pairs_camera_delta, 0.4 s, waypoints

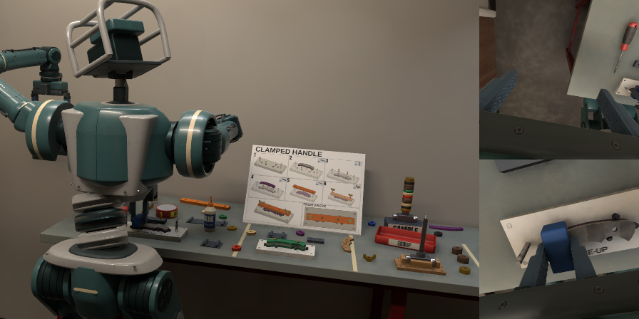R -333 197 1579, -5 97 22, 98 9 -16, 30. L -672 -158 1701, -5 98 21, 98 9 -20, 110. Base. Camera 1388, 5 -98 -21

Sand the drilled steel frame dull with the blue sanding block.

R: position x=+97 y=+12 z=-18 rotation rx=-0.3 ry=+0.3 rz=-0.5 grip=-9 | L: position x=+1 y=-1 z=+0 rotation rx=+0.0 ry=+0.0 rz=+0.1 | base forward=+0 left=+0 turn_left=+0.0
